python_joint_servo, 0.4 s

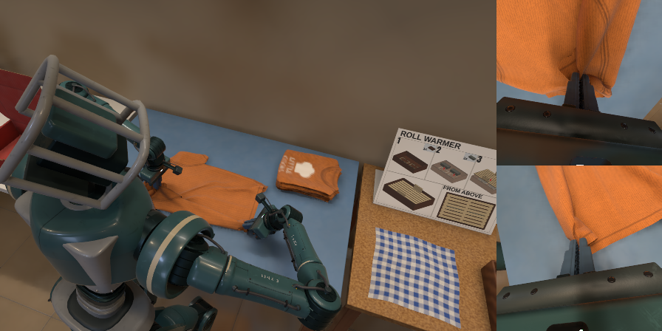R joints 45 68 -69 108 -70 53 -70, 380 -202 837, -1 68 -74, 100 1 -1, 3. L joints 94 40 -117 124 -102 76 -2, 341 168 854, 1 14 -99, -100 -3 -1, 3. Torso joints 388. Base. Camera -179 -492 1808, 60 32 -73, 51 -86 4
right.servo_j([0.784, 1.194, -1.199, 1.882, -1.228, 0.930, -1.222])
right.gripper.move(0.003)
left.servo_j([1.647, 0.697, -2.035, 2.170, -1.783, 1.334, -0.034])
left.gripper.move(0.003)
torso.move(0.388)
base.move(0.000, 0.000, 0.000)

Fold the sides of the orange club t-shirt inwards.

right.servo_j([0.783, 1.168, -1.201, 1.847, -1.225, 0.946, -1.253])
right.gripper.move(0.002)
left.servo_j([1.611, 0.715, -2.049, 2.119, -1.816, 1.276, -0.130])
left.gripper.move(0.000)
